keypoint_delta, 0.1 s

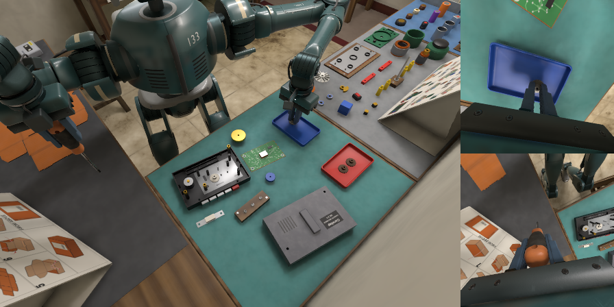R -381 426 343, -1 100 3, 91 0 41, 32. L 179 654 579, 0 100 0, -70 1 72, 11. Base. Camera 676, -4 83 56, 100 5 0

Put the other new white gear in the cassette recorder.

R500500500529499513472499487 L500495500507500492493500508 B500500500
